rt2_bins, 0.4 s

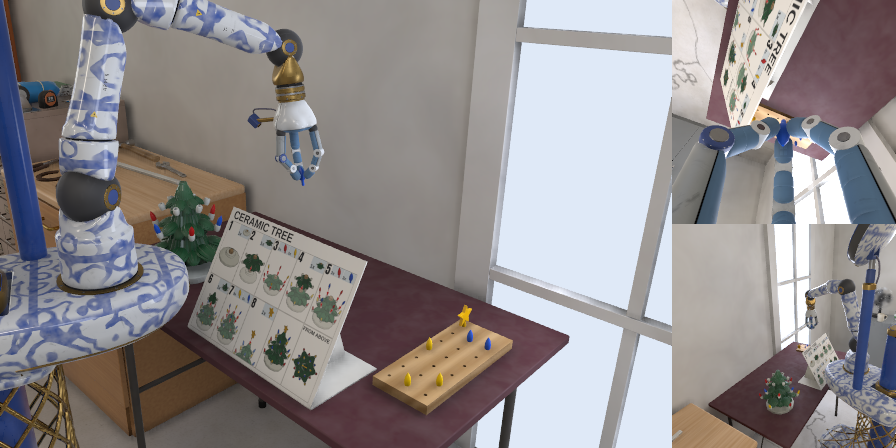R 476 -7 1129, 8 -14 -99, 95 32 3, 9, tips 0 -13 146, 10 6 146, -11 6 146. Base. Camera 35 -1186 1514, 38 85 -37, 92 -40 1

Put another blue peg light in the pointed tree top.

0 99 199 133 121 125 128 255 128 128 128 128 128 128 128 128 128 128 128 128
